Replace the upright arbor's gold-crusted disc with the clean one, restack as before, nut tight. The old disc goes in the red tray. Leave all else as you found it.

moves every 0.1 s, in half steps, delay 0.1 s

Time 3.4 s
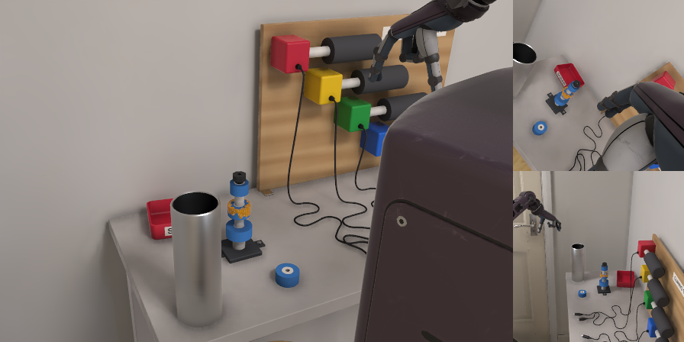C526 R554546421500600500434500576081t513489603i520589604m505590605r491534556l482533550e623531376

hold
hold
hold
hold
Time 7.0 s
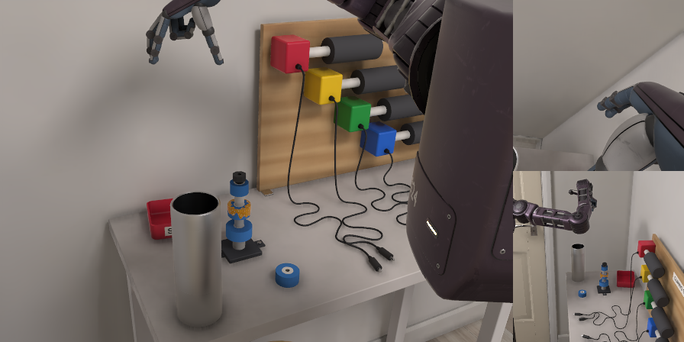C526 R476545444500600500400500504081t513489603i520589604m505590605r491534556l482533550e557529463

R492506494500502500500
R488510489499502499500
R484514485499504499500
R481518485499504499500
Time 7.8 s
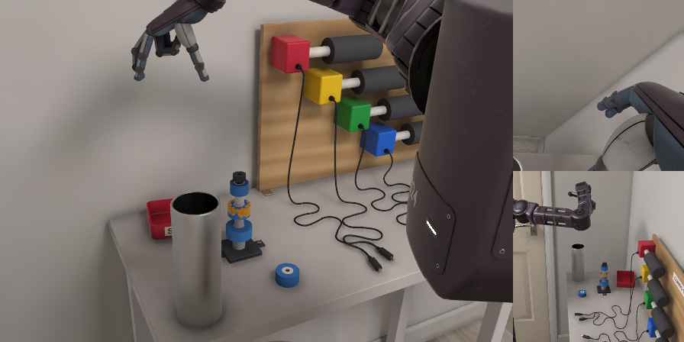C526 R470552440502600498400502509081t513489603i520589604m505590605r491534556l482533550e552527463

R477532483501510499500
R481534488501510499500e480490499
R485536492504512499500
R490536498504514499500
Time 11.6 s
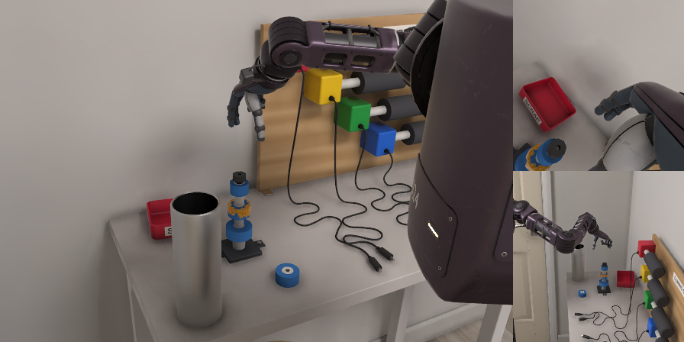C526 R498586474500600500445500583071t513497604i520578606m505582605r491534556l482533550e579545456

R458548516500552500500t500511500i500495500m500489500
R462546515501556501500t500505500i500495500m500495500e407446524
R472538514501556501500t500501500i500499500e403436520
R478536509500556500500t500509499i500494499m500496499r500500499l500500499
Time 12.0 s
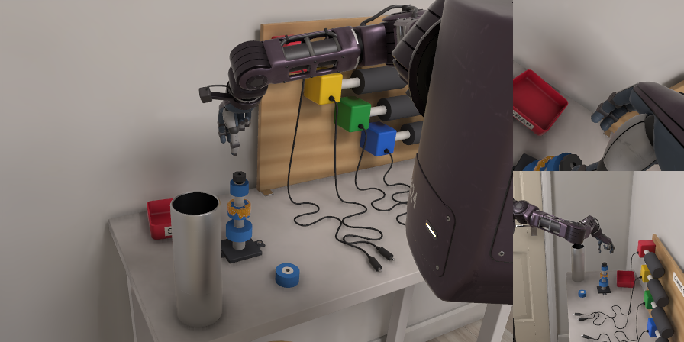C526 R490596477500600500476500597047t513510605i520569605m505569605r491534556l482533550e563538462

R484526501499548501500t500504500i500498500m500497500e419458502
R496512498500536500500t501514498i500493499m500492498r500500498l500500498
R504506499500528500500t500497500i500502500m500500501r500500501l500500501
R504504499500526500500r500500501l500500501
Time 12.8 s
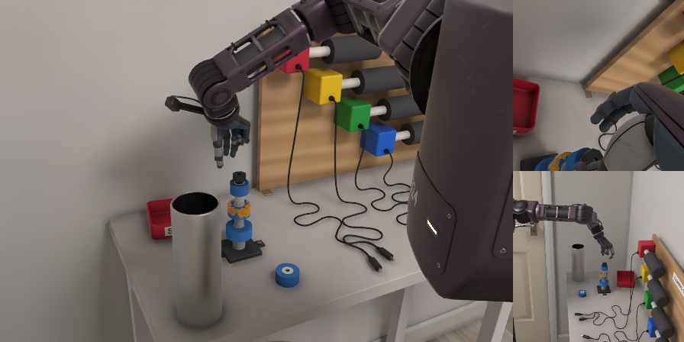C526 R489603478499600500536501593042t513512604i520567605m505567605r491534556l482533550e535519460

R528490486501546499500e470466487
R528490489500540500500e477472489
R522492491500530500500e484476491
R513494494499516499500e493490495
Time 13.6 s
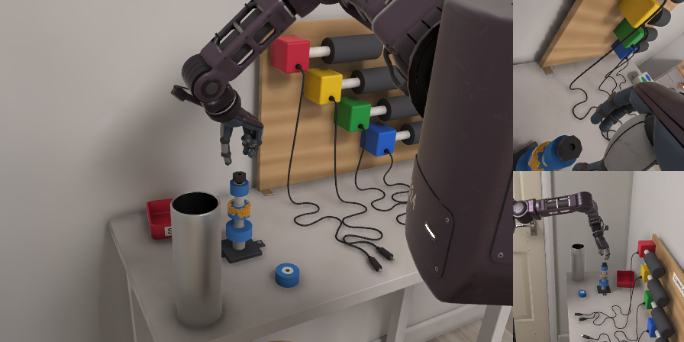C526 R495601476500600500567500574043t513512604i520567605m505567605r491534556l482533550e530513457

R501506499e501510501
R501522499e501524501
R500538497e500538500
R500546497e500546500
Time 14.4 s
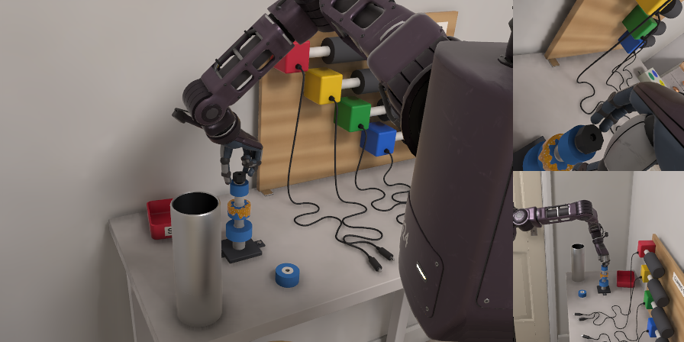C526 R495612476500600500567500574043t513512604i520567605m505567605r491534556l482533550e530523458

hold
hold
hold
R503502503500498500500t500502500m500499500
R504504507501496499500t500508499i500497500m500496499r500500499l501500499e495496497
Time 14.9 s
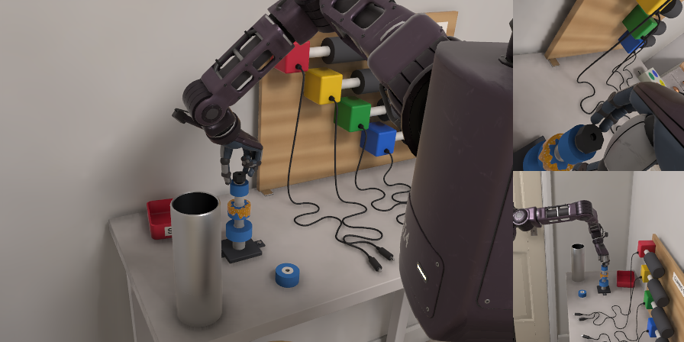C526 R495612477500600500567500575042t513512604i520567605m505567605r491534556l482533550e530524458

R502502506t500505500i500496500m500495500r500501500l501500500e490494495
Rt500504500i500495500m500495500
Rt500503500i500496500m500496500
R501500499t500503500i500496500m500495500
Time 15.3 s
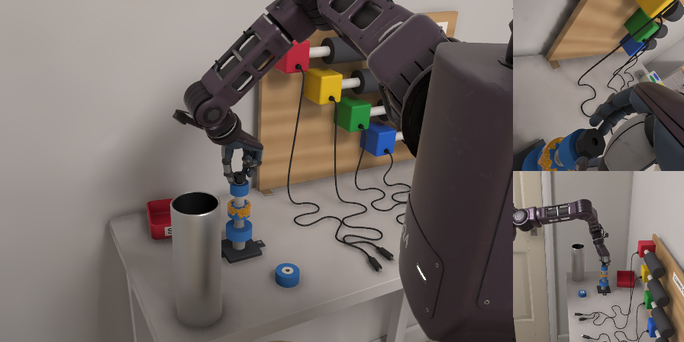C526 R495612478500600500566499576032t513517604i520562605m505561605r492534555l482533550e529523457

R501500499i500496500m500495500
Rt500503500i500496500m500495500
Ri500496500m500495500r500499500
Rt500503501i500496501m500501500
Rt500498500i500496500
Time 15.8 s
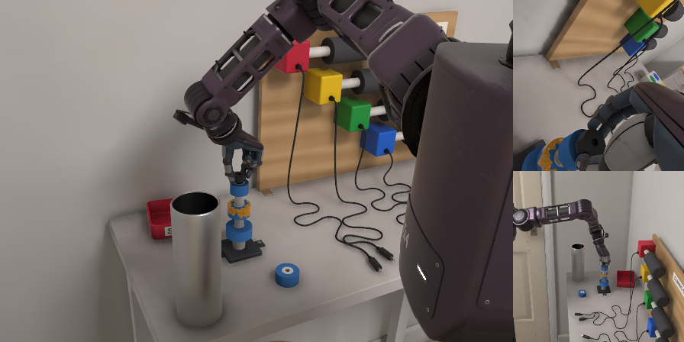C526 R495612478500600500566499576024t513520604i520557605m505557606r492534556l482533550e529523457

Rt500508498m500494498r500500499l500500499
Rt501517495i499493497m500490496r500500497l500500498
Rt501512497i499496498m500493498
Rt501513497i499495498m500492498l501500498
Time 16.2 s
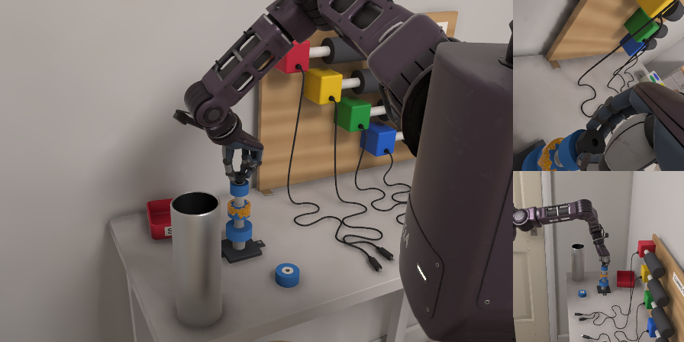C526 R495612478500600500566500576022t513522604i520556605m505556605r492533553l482533548e529523457

Rt501515496i499493498m500491497r500500498l501500498
Rt501517495i499492498m499490496r500500498
Rr500500498l500500498
Rr500500498l500500498
R500498497500494500500r500500498
R500498497500482500500e504490499
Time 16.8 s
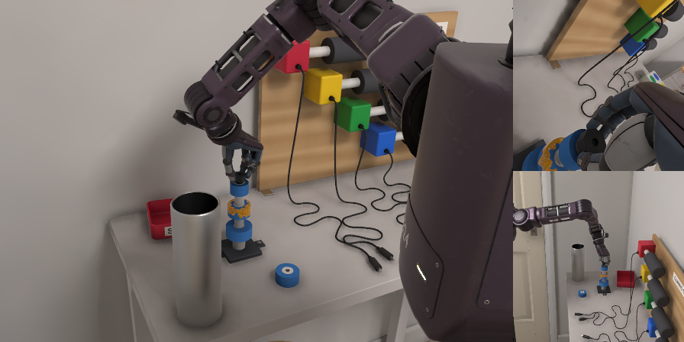C526 R495612478500600500564499576021t513522604i520555605m504556605r492533550l482533545e529523457

R500498497500466500500r500501498l500501499
R500498497500448500500
R500498497500428500500e539484508
R500498497500408500500e544472504
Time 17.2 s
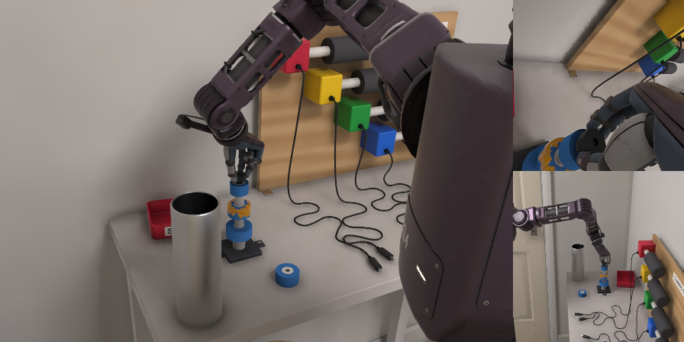C526 R495612478500600500542500591021t513522604i520555605m504556605r492534548l482534544e532521457

R500498497500396500500t501517495r500501499l500501499e541460498
R500498497500392500500t501520493i499491497m500489495
R499498499500392500500t501523492i498490497m500488495e536466495
R499498499501390501500t501524491i498489497m500487495r499501499
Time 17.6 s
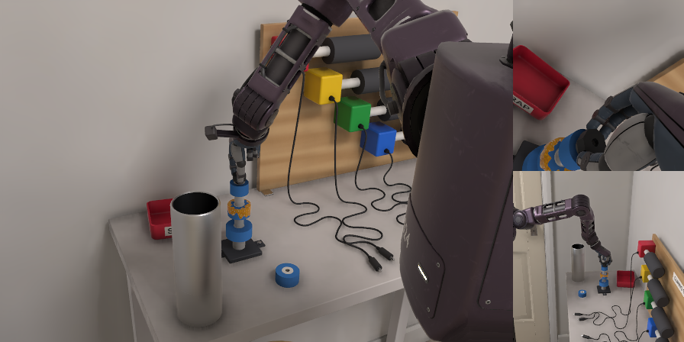C526 R495612478500600500471500596020t513522604i520555605m504555605r492535548l482535543e540514457

R499498499501390501500
R499498499500392500500i499490497
R500498497501392499500
R500500497501392499500
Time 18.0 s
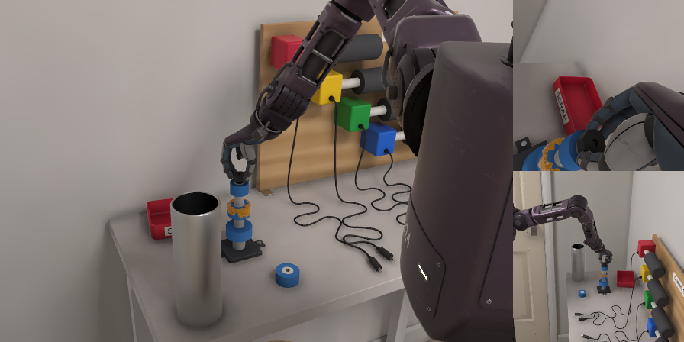C526 R495612478500600500408500540020t513523604i520555605m504555605r491536547l482535543e554514459

R499500499500392500500
R499500499500392500500
R499500499500392500500
R497500497500392500500
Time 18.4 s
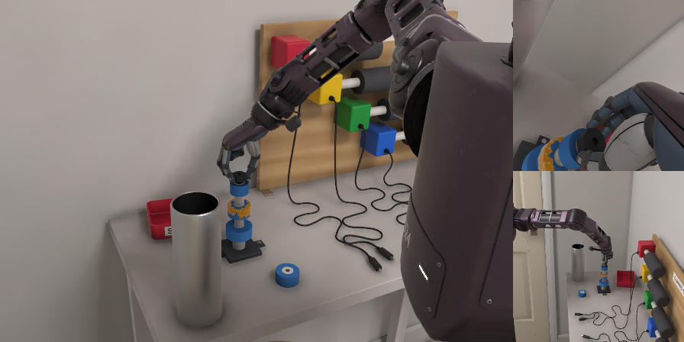C526 R495612478500600501403500475020t514523604i520555605m504555605r491536547l482535543e562524461

R497498497500406500500t500522491i498488496m501487494r500501500
R497498497499430499500
R497498497499456499500t499512497i499494499m501493498
R499498499500476500500t500501500i500501500m499500500r500499500
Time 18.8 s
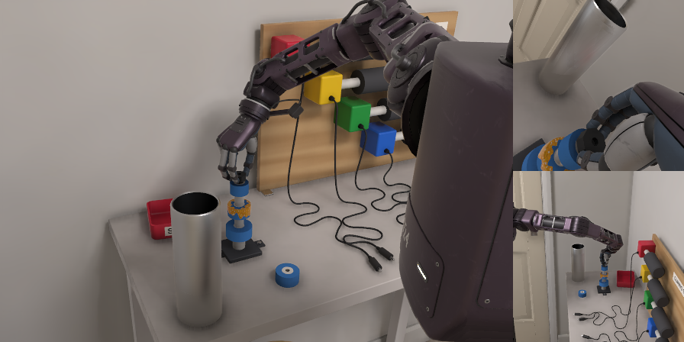C526 R495612478500600500434500425020t514523604i520555605m505555605r491536547l482535543e556536463

R499498499500490500500t500498500i500502500m499502500
Rt500497500i500504500m499504500
R499500499500524500500t499495500i500505500m500505500r500500501l500500501
R499500496500568500500i500505500r500499503l500499503
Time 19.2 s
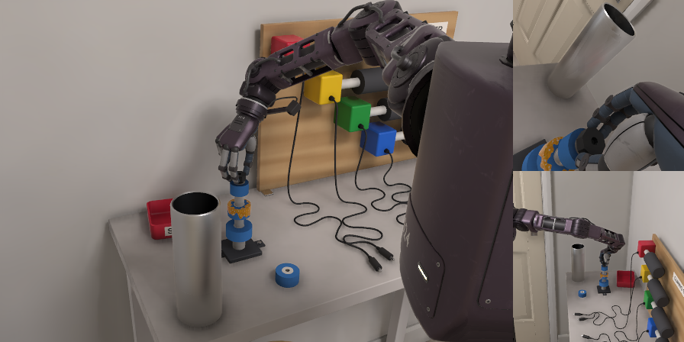C526 R495612478500600500436500423028t514519604i520560605m504560605r491535547l482535543e555537463

R502498496501602499500t499498500i500502500m501502500
R503496495500618500500r500499506l501499504
R502496496501618501500l500500503
R500498497501614501500
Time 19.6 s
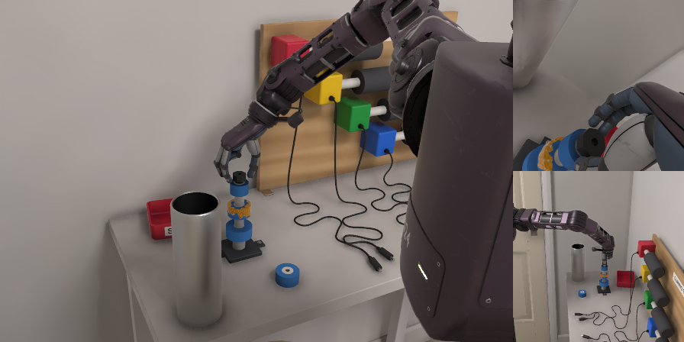C526 R495612478500600500402500479032t513517604i520562605m505562606r492534552l482533547e561526461

R496498498501610501500r500500502l500500501
R494498500500614503500
R496500501500616500500l501500501
R500502500501618499500
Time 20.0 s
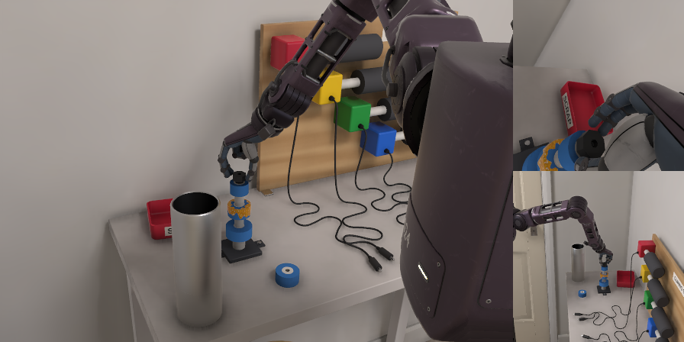C526 R495612478499600500416499555032t513517604i520562605m505562606r492534555l482533549e553513458

R501502499501620499500l500500501
R503500500500620500500l500499501e456524502
R504500499500618500500
R504500499501618499500e454540503
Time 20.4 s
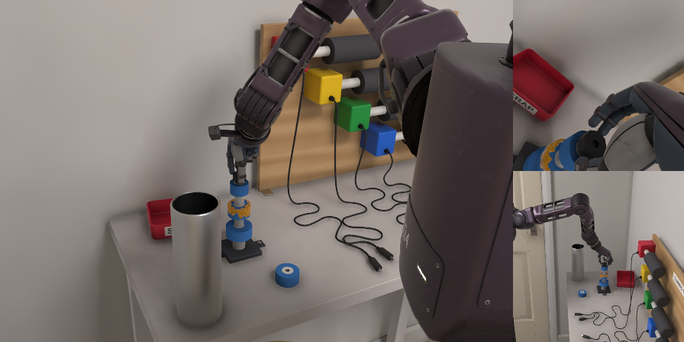C526 R495612478499600500485500599032t513517604i520562605m505562606r492534555l482533550e540513457

R503498497499618499500e441530494
R500498497499620499500e412506474
R498498494500606500500e409496464
R495498494500578500500e428496467
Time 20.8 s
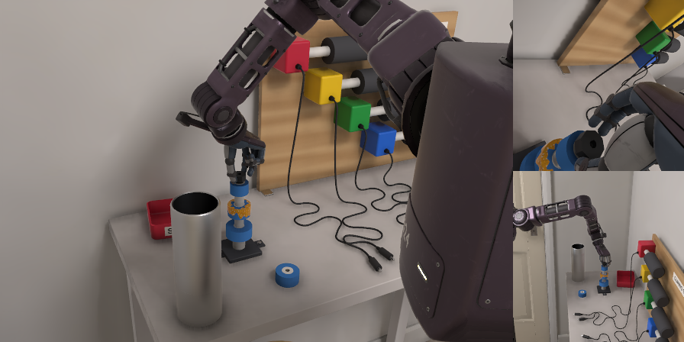C526 R496612478500600500563500578032t513517604i520562605m505562606r492534555l482533550e528518455

R499498496500550500500t500504500i500495500m500494500e456500478
R503498497500528500500
R504498499500514500500i500495500m500494500
R501498499t500503500i500495500m500494499
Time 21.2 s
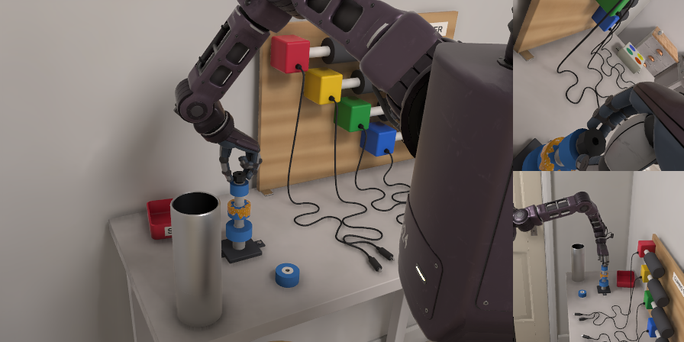C526 R495612478500600500585499552025t513520604i520557605m505557606r492534555l482533550e517518450

R500500497500484500500t500499500i500495500m500499499
R500498497500440500500i499499500m500499499
R500498497500402500500t501509498i499496498m500495498l500500499
R500498497500384500500t502520495i498492497m500490497r500500498l501500498e533460500
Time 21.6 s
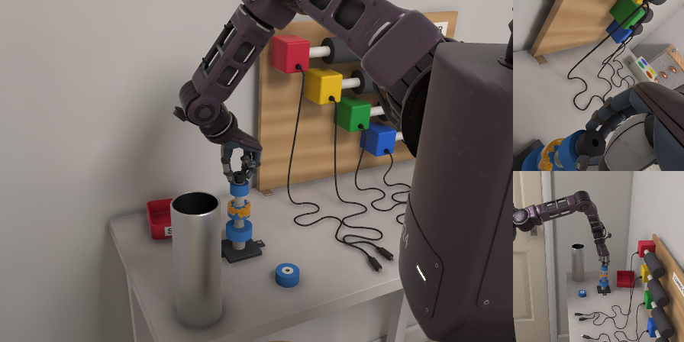C526 R495612478500600501561499579023t513519604i520555605m505555605r492534555l482533550e520514450

R500498497500382500500t503527491i498487495m500486494
R499498499500382500500t502525491r500500497l501500498e550472511
R499498499500382500500t502525491i498486496l501500498
R499498499500382500500r500500498
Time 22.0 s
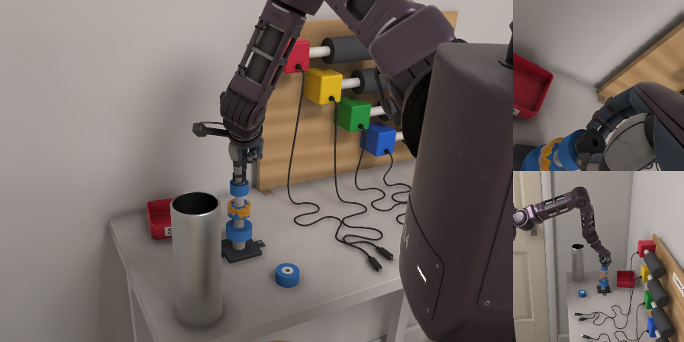C526 R495612478500600500483500599020t513522604i520554605m505554605r492534552l483533547e530508452

R497498497501380501500r500500498l500500498e585502523
R497498497501382501500
R499498496500386500500r500500498l500500498
R500498497500398500500
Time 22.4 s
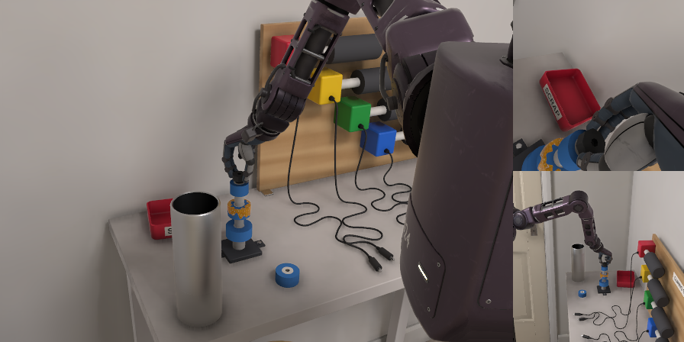C526 R495612478500600500422500562020t513522604i519554605m505554605r492533551l482533546e543509456

R500500497501410499500r500500498l500501498
R500500497501408499500
R500500497501398499500e547578514
R500500497500390500500
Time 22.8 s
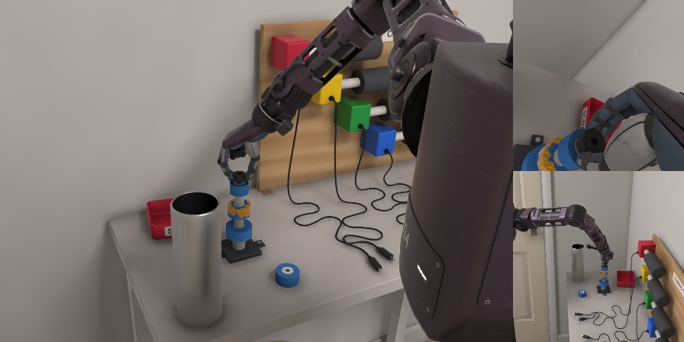C526 R495612478500600500400500500020t513522604i519555605m505554605r492533549l482534544e561520460

R500500497500384500500t501524491m499487494r500501499l500501499
R500498497500396500500
R500498497500424500500
R499498499500452500500t501514496i499492497m500493497
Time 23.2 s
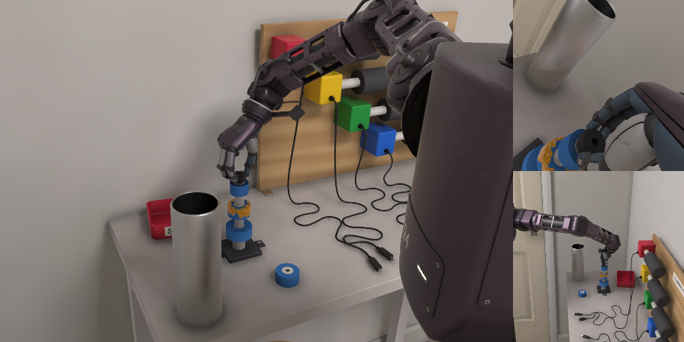C526 R495612478500600501430500428020t513522604i519555606m504554605r492534548l482535543e557536463

R499498499500474500500t500501500i500499500m501499500
R499498499500488500500t500498500i500502500m501502500r500499501l500499500
R500498497500496500500t500496500i500504500m500504500
Rt500495500i500507500m500506500r500500502l500500501
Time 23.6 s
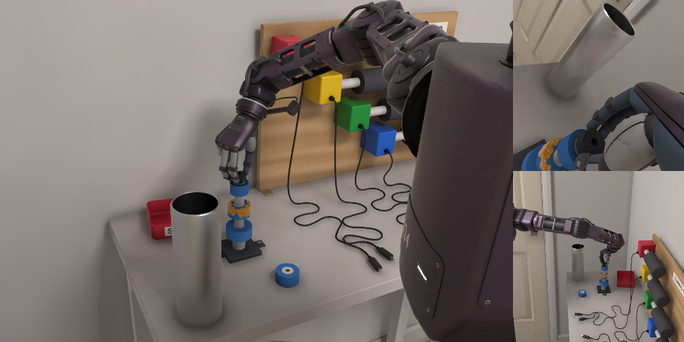C526 R495612478500600500440500420024t513520604i520557606m505556605r492534548l482534543e554538463

Rt499496500m500507500r500500502l501499504
Rt499499500i500503500m500504500r500500504
R499498499500506500500l500499502
R499498499500540500500t500501500i500499500l500500501
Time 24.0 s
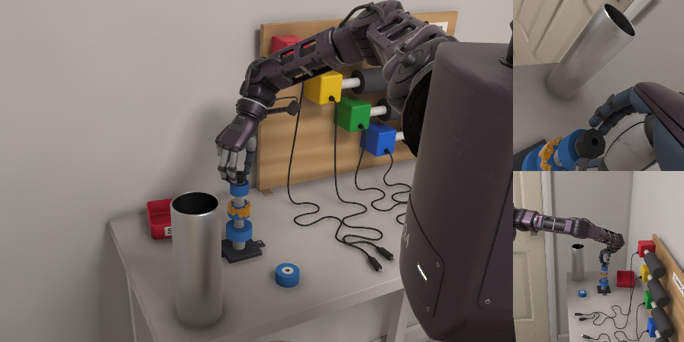C526 R495612478500600500440500420034t513516604i520562606m505562605r492533551l482533546e555538463

R500500497500584500500r500500502l500500501
R503500497500612500500
R504498496500618500500r500500502l500500501
R502498496500606500500l500500501
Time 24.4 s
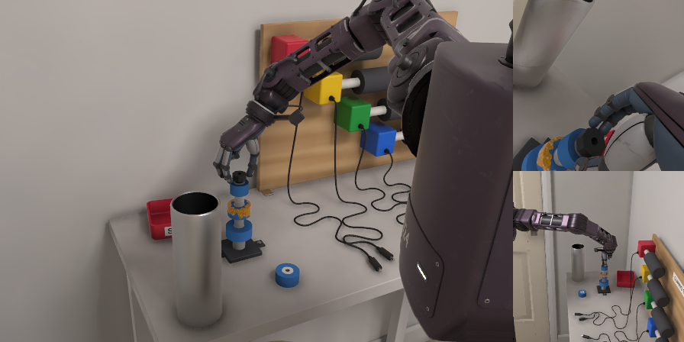C526 R495612478501600500406501466033t513517604i520562606m505562605r492533554l482533547e561530462

R499498499501588501500l500500501
R494498500501580501500r500501501l500500502
R494496500500590503500
R496498498500604503500
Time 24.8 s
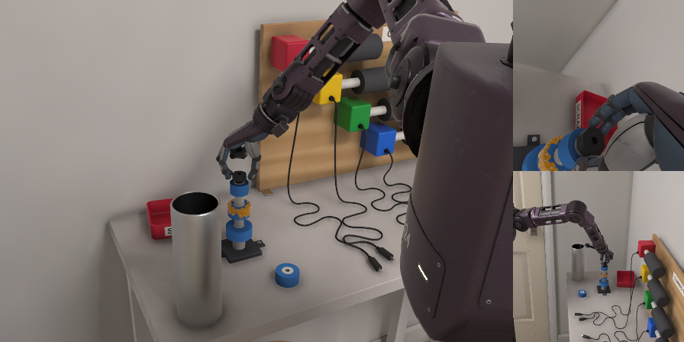C526 R495612478500600500407500538032t513517604i520562606m505562605r492534555l482533549e554513458

R499500499500616500500
R501502499501620499500
R503502500501618499500
R504500499501620499500e426510483
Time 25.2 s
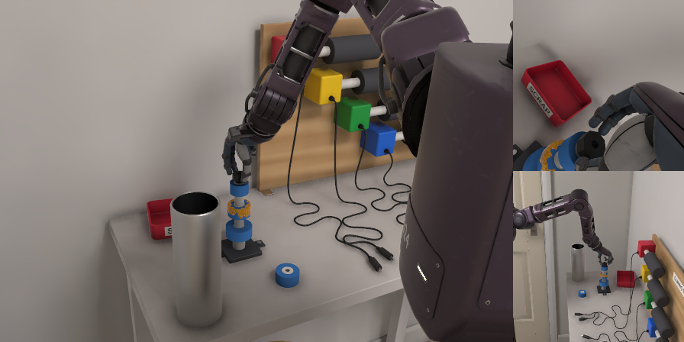C526 R495612478499600500455499589032t513517604i520562606m505562605r492534555l482533550e539509455

R504500499499618499500
R502500496499618499500e437524486
R502500496500620500500
R502498496500616500500e451532490
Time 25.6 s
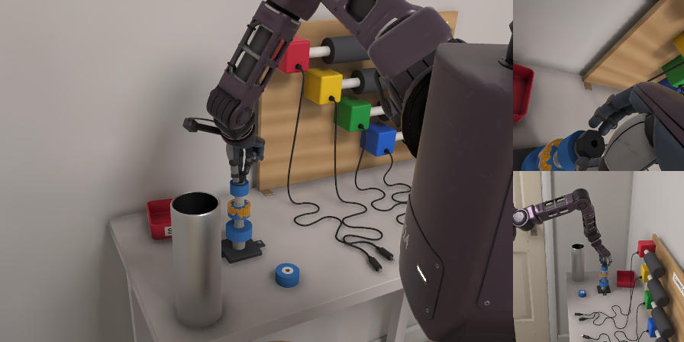C526 R495612478500600501545499589032t513517604i520562606m505562605r492534555l482533550e523513452

R502500496499594501500
R499498496499566501500t500503500i500495500m500497500
R502498496500536500500t500504500i500494500m500495500
R503498497500520500500t500504500i500494499
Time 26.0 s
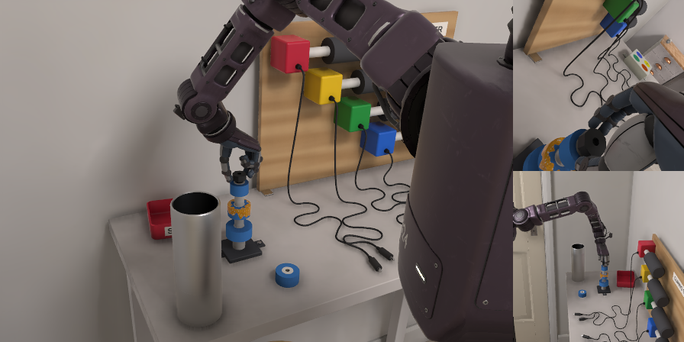C526 R495612478500600500582500557029t513518604i520559606m505561605r492534555l482533550e519517451

Rt500504500i500494499m500495500
R501500499500500500500t500504500i500499500m500495500
R501500499500464500500t500499500m500495500
R501498499500420500500t500505499i500497499m500498499e516468497
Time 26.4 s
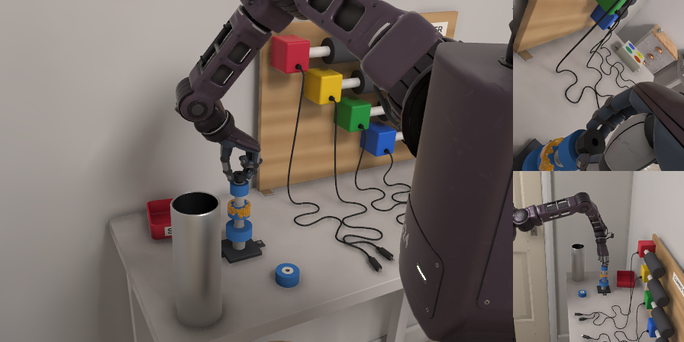C526 R495612478500600500580500559023t513520605i520556606m505555606r492534555l482533550e519517451

R500498497500392500500t501512497i499494498m500497498r500500498l501500498
R500498497500382500500t501519495i499492498m500494497
R500498497500380500500i499492498m500493497r500500497
R501498499500380500500t501518495i499491498m500492497l500500498e559478515
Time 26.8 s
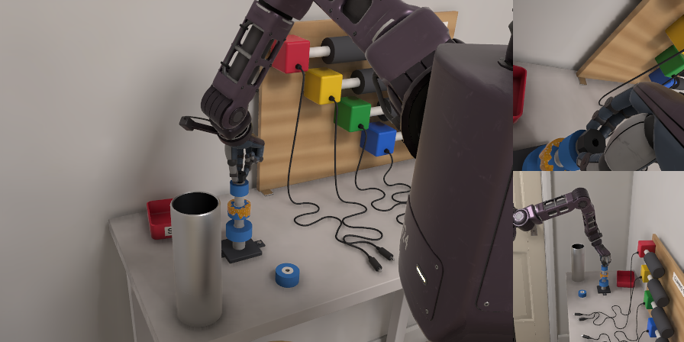C526 R495612478500600500514500599020t513522604i520554605m505555605r492534553l483533548e526510451

R501498499500382500500r499500498
R501498499501382501500r499500498l500500498e578496522
R499498499501380501500r500500498l501501498
R499498499501382501500
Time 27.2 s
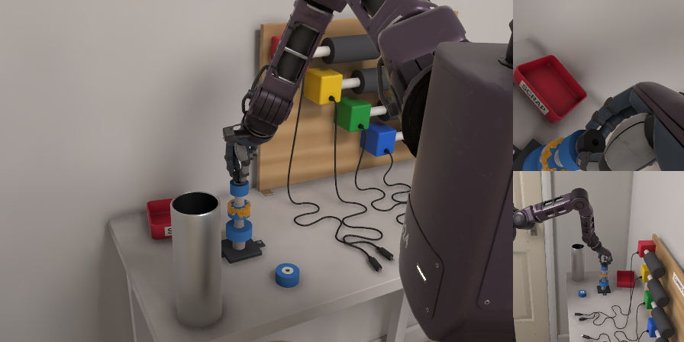C526 R495612478499600500445500583020t513522604i520554605m505555605r491534551l482533546e537508454

R499498499503390500500r500500498l500501498
R501498499503400500500
R501500499501406499500
R500500500501398499500r500501498l500501499e557578516
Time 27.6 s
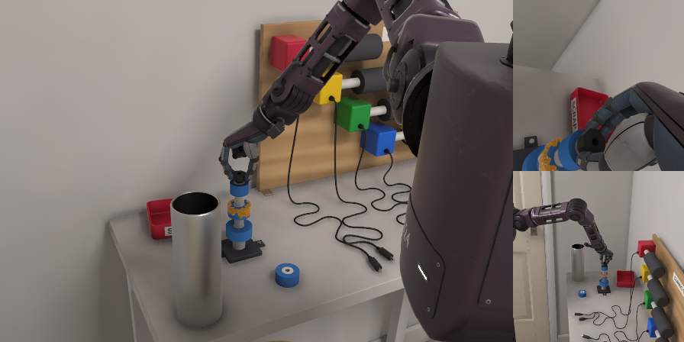C526 R495612478500600500401500515020t513522604i520554606m505555605r492534549l482534544e560518460

R499500499501390499500
R499500499500382500500
R499500499500388500500
R499498499500414500500
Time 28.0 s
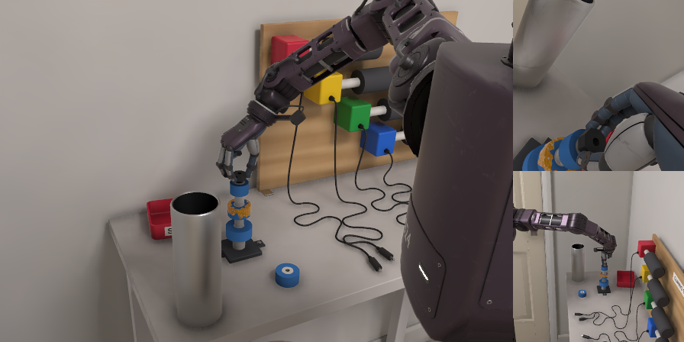C526 R496612478500600501415500448020t513523604i520555606m505556605r492535548l482535543e561529462

R499498499500444500500t500512497i499493498m500494498r500501500
R499498499499470499500t500504499i500498499m500498499r500501500
R499498499500484500500t500499500i500501500m500501500r500499500
R499498499500494500500t500497500i500504500m500503500r500499500
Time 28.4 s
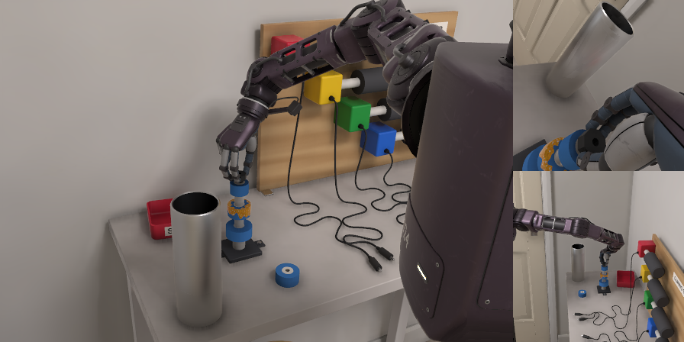C526 R495612478500600500440500420022t513521605i521556605m505556605r492535548l482535543e555538463

R499498499500510500500t500495500i500507500m500505500
R499498499500550500500t499495500i499507500m500506500r500500503l500500502
R500498497500590500500t499497500i500504500m500503500r500499503l500499503
R502498496500614500500t500499500i500501500r499501504l501497504e552434489
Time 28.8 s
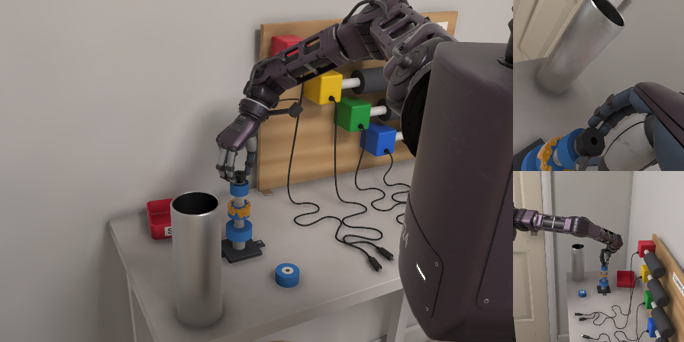C526 R495612478500600500424500434033t513517605i520562606m505562605r492535549l482535544e556536463

R502498496500618500500i500499500r500499504l500498504
R500498497501602501500t500501500r500500504l500500503
R499498499501588501500r500499503l500500502
R494498500500584503500
